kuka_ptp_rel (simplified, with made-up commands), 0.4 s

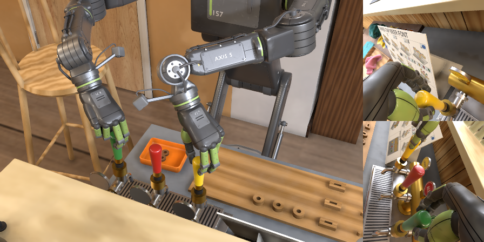R joints 90 27 -85 60 107 -63 -34, 627 -109 248, -1 0 -100, 46 89 0, 22, tips 15 28 124, 24 66 126, 6 64 126, -10 41 57, -21 40 52. L joints 99 6 -104 57 70 -98 111, 627 110 249, 0 0 -100, -46 -89 0, 22, tips 15 -28 124, 24 -65 125, 5 -65 126, -10 -41 58, -22 -40 53. Torso joints 425. Base. Camera 1284 385 985, -69 -33 -65, -42 91 -2

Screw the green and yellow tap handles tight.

R: PTP_REL {A1 8.39, A2 2.85, A3 -14.01, A4 16.06, A5 -21.76, A6 9.54, A7 54.76}
R: GRIP(6.8)
R: SET_thumb({thumb_x 0.1, thumb_y 1.7, thumb_z -0.9})
R: SET_ring({ring_x -0.5, ring_y 1.8, ring_z -1.3})
R: SET_little({little_x -0.3, little_y 0.8, little_z -1.0})
L: PTP_REL {A1 1.31, A2 12.51, A3 1.11, A4 18.25, A5 -5.12, A6 16.59, A7 -21.41}
L: GRIP(6.8)
L: SET_thumb({thumb_x 0.0, thumb_y -4.5, thumb_z -2.4})
L: SET_index({index_x -0.1, index_y 2.7, index_z -1.4})
L: SET_middle({middle_x -0.5, middle_y 2.4, middle_z -1.5})
L: SET_little({little_x -0.5, little_y -1.2, little_z -2.4})
SET_torso({t1 -1.5})
